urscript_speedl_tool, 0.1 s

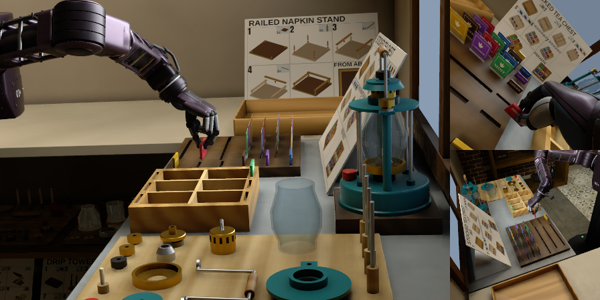R -67 363 1540, 0 100 -1, 100 0 -10, 1, tips 13 32 105, 20 46 105, 5 45 106, -8 34 52, -17 33 48. Base. Camera 1263, -1 24 97, 100 6 0

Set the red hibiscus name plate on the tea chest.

speedl(in_tool([-0.193, 0.105, -0.058, -0.01, -0.05, -0.01]), a=5)
rq_move(254)
set_thumb([0.000, 0.000, 0.000])
set_index([0.000, 0.000, 0.000])
set_middle([0.000, 0.000, 0.000])
set_ring([0.000, 0.000, 0.000])
set_little([0.000, 0.000, 0.000])
set_base([0.000, 0.000, 0.00])
